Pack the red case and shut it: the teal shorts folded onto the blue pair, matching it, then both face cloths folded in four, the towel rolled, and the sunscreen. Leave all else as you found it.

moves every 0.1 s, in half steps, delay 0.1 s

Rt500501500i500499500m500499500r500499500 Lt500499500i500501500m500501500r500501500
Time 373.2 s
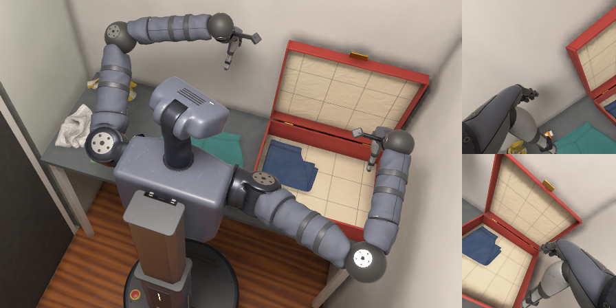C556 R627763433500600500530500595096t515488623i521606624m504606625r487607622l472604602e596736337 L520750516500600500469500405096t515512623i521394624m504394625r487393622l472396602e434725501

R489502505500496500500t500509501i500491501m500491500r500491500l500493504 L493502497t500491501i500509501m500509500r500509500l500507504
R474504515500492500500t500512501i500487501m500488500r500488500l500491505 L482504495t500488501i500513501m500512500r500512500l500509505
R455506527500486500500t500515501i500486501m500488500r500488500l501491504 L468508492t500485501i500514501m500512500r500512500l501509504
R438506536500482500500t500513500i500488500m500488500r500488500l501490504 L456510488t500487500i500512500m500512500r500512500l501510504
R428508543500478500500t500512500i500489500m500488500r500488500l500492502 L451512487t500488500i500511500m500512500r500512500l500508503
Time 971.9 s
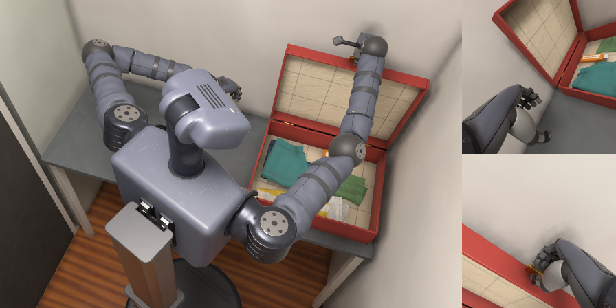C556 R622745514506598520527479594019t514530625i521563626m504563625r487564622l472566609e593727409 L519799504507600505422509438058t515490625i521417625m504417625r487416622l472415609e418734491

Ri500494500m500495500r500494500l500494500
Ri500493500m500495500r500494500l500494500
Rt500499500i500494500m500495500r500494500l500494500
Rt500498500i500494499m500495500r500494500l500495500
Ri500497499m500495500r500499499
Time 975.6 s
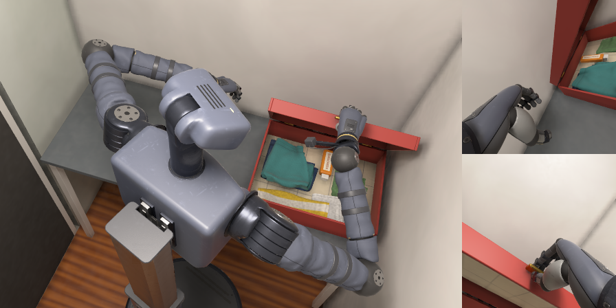C556 R606759457520573566521431570003t515534624i521551626m504553625r487553622l472549610e605770335 L519799504507600505422509438058t515490625i521417625m504417625r487416622l472415609e418734491

R487534458512500497500
R487536458515500497500
R488538460515500497500
R486538461512500497500
R487538463512500497500
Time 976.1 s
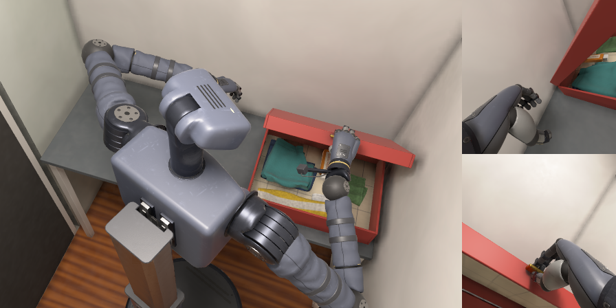C556 R603768446522563574518422560003t515534624i521551626m504553625r487553622l472549610e593778318 L519799504507600505422509438058t515490625i521417625m504417625r487416622l472415609e418734491

R487540463514500496500
R487542463514500496500
R489544464514500496500
R488544467514500496500
R489544469514500496500
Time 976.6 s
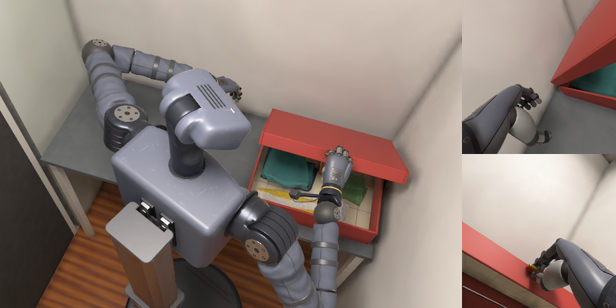C556 R600778436524552582515415550003t515534624i521551626m504553625r487552622l472549610e572787307 L519799504507600505422509438058t515490625i521417625m504417625r487416622l472415609e418734491

R490544471512500497500t503523491m500497499r501497499
R492538477511500498500
R495528484509500499500
R496514493
hold
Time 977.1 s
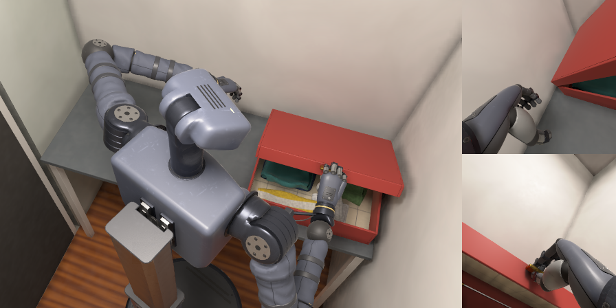C556 R598786430525544586513410542003t515534624i521551626m504553625r488553622l472549610e557791305 L519799504507600505422509438058t515490625i521417625m504417625r487416622l472415609e418734491

R499500503
hold
R499502503
R496508498503500498500
R493520490506500498500
R492532481509500496500
R490542478514500496500
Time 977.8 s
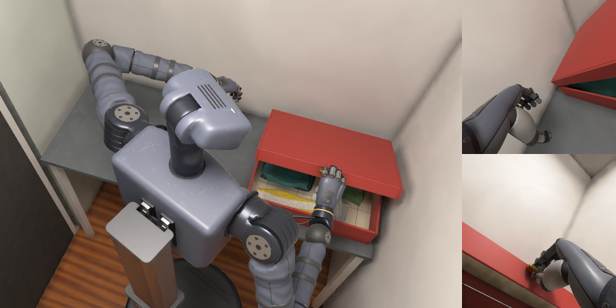C556 R597789428526542587512409540003t515534624i521551626m504553625r488553622l472549610e550793304 L519799504507600505422509438058t515490625i521417625m504417625r487416622l472415609e418734491

R490548478514500496500
R490550478514498496500e447512518
R491550479514498496500e457512521
R492550481514500496500
R491552482512500497500
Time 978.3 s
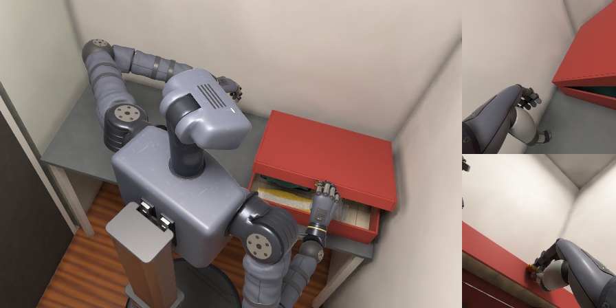C556 R595802421527529592508404528003t515534624i521551626m504553625r488552622l472549610e537796309 L519799504507600505422509438058t515490625i521417625m504417625r487416622l472415609e418734491

R492552484512500497500
R491552487514500496500e500510522
R492552488514500496500e513510520
R493554490514498496500e517512525
R494552492514498496500e520512527
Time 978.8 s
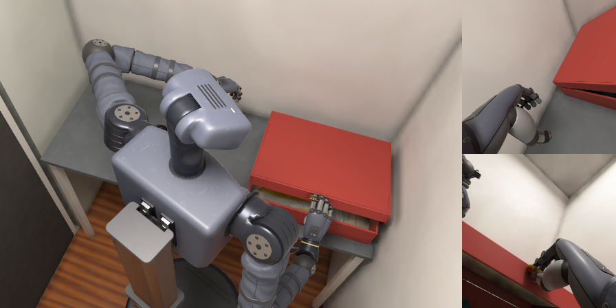C556 R594816416528516595504401515003t515534624i521551626m504553625r488552622l472549610e537799315 L519799504507600505422509438058t515490625i521417625m504417625r487416622l472415609e418734491

R494554494512500497500e527512530
R494552494512500497500
R496542498509498496500t504524490i498485493m501498499r500497499
R497530499508498497500
R498518501
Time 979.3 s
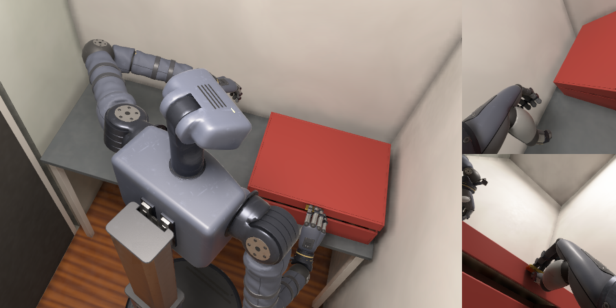C556 R593828414528504596501400504003t514535624i517552626m504553625r488553622l472549610e542802324 L519799504507600505422509438058t515490625i521417625m504417625r487416622l472415609e418734491

hold
Rt506522491i503483493
hold
hold
R499506503
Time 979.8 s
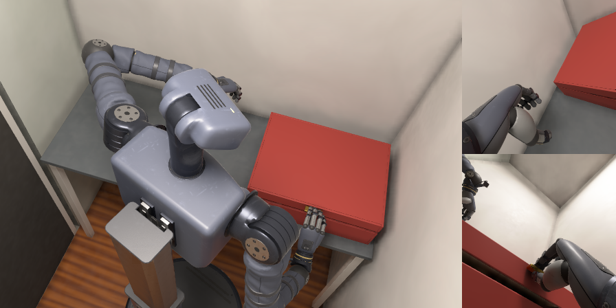C556 R593829414528503596500400503003t514535624i519552626m505554625r487553622l472550610e543802325 L519799504507600505422509438058t515490625i521417625m504417625r487416622l472415609e418734491

R499508503e509498499
R499510503e513498498
R499510503e513500501
R499512503e508500504
R499512503500500500500e506502506
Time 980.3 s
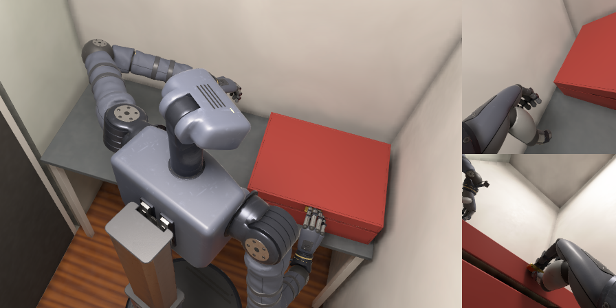C556 R593830414528502596500400502003t514536624i519553626m505554625r487554623l472550610e545802325 L519799504507600505422509438058t515490625i521417625m504417625r487416622l472415609e418734491

R499514503
R499514503
R499514503499500503500
R499512503
R499512503
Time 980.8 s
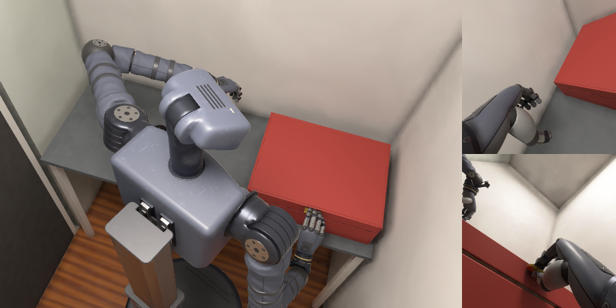C556 R593832413529501596500400501003t514536624i519553626m505554625r487554623l472550610e546802326 L519799504507600505422509438058t515490625i521417625m504417625r487416622l472415609e418734491

R499512503
R499514503
R501514504
R501500502498500501500
Rt504520492m500495498r500494497
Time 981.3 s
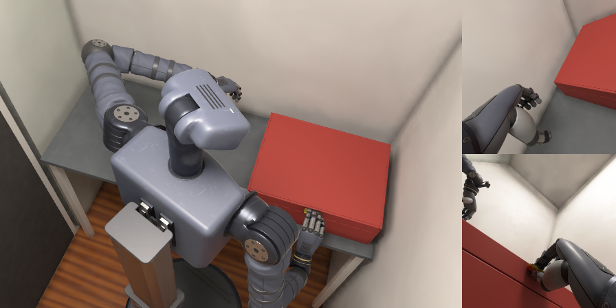C556 R593833413529501596500400501003t514536624i519553626m505554625r487554623l472550610e546803327 L519799504507600506422509438058t515490625i521417625m504417625r487416622l472415609e418734491

hold
R499502503
Rm500497499r501496499
hold
R501500502500500500500
hold
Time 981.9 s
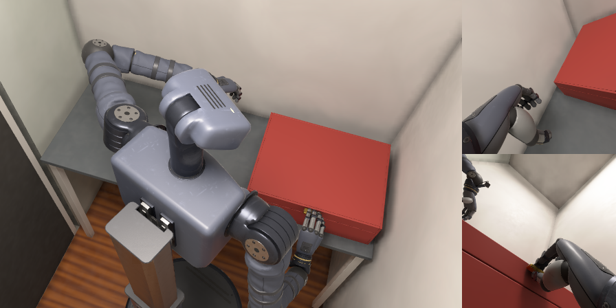C556 R593833413529500596500400501003t514535624i519552626m504554625r487553623l472550610e546802327 L519799504507600505422509438058t515490625i521417625m504417625r487416622l472415609e418734491

hold
hold
R500500500
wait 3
Rt504520493i500484493
Rt502509498i501493498m500499500r500498499
Rt500499500i501500500m500501500r500501500
Rt501499500i502502500m500502500r500502500l500502500
Rt500498500i500506501m500503500r500503500l500504500
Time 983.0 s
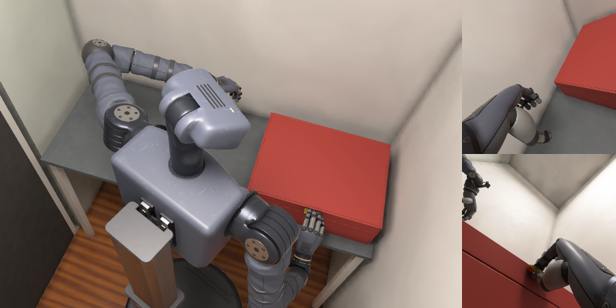C556 R593833413529501596500400501006t514533624i519552626m504554626r487554623l472550610e546802326 L519799504507600505422509438058t515490625i521417625m504417625r487416622l472415609e418734491

Rt500497499i500503499m500504500r500504500l499505500
Rt501491500i500514500m500511500r500514500l500514500
Rt501490500i501518498m500512500r501511499l500518500
Rt501494500i501514499m500511500
Ri502506500r501506499l501508500
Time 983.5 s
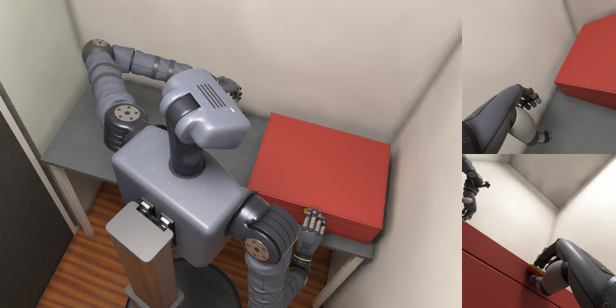C556 R593833413529501596500400501029t515524624i519568625m504566625r487566622l472567610e546802326 L519799504507600505422509438058t515490625i521417625m504417625r487416622l472415609e418734491

Rt500501500r500504500l501504500
hold
hold
hold
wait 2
R496502491498500501500t500494500i500505500m500505500r500506500l500506500
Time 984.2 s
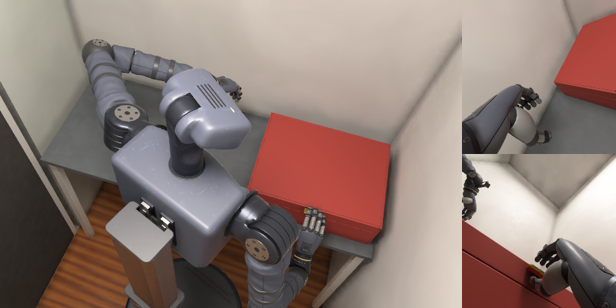C556 R593833413529501596500400501032t515524624i521570626m504570625r487570622l473573610e546802326 L519799504507600505422509438058t515490625i521417625m504417625r487416622l472415609e418734491

R492502477t500486500i500514500m500514500r500512500l500514500
R486500461498498501500t500480500i500519500m500519500r500520500l500516499
R484498451498498501500r500514500
R484492446492500503500r500509500
R483486449488500503500l500503499
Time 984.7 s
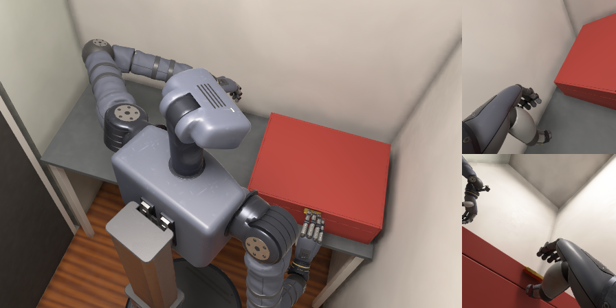C556 R590833406528503596501400502068t515506624i521588626m504588626r487589622l472589609e544801320 L519799504507600505422509438058t515490625i521417625m504417625r487416622l472415609e418734491

R481476450486500504500m500501500l500503499
R484470453484500505500
R487472463488500503500
R492478474492500503500
R498488487
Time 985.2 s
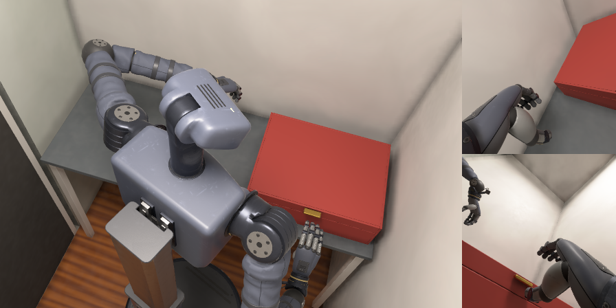C556 R586827392528517595505401516073t515503624i521590626m504591625r487591622l472593608e536790299 L519799504507600505422509438058t515490625i521417625m504417625r487416622l472415609e418734491

R499496496
R500500500500500500500
hold
hold
hold
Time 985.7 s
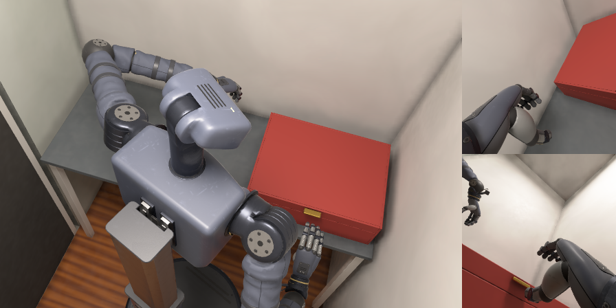C556 R586826391527518594506402517073t515503624i521590626m504591625r487591622l472593608e536789298 L519799504507600505422509438058t515490625i521417625m504417625r487416622l472415609e418734491

hold
hold
hold
hold
hold
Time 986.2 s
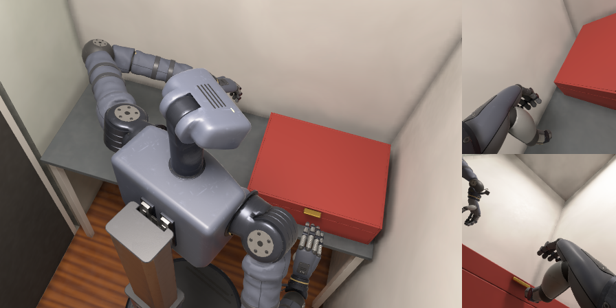C556 R586826391527518594505402517073t515503624i521590626m504591625r487591622l472593608e536790298 L519799504507600505422509438058t515490625i521417625m504417625r487416622l472415609e418734491

done
